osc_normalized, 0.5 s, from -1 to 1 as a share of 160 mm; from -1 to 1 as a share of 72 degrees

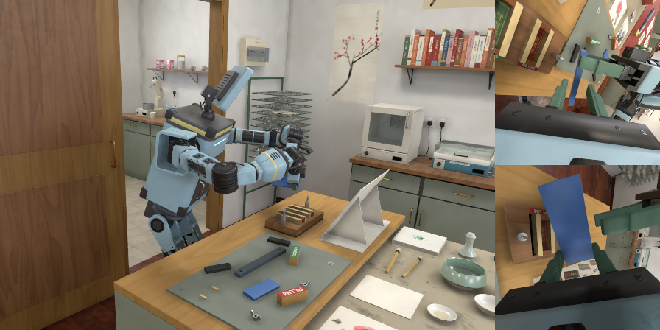R 533 -89 230, 0 71 -71, 1 71 71, 53. L 491 -47 263, 1 -70 -71, 1 -71 70, 36. Base. Camera 717 -1746 742, -23 94 -26, 97 25 4

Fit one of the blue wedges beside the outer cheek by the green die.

[0.000, 0.000, 0.000, 0.000, 0.000, 0.000, 0.18, -0.009, -0.087, -0.095, 0.000, 0.000, 0.000, 0.35, 0.000, 0.000, 0.000]
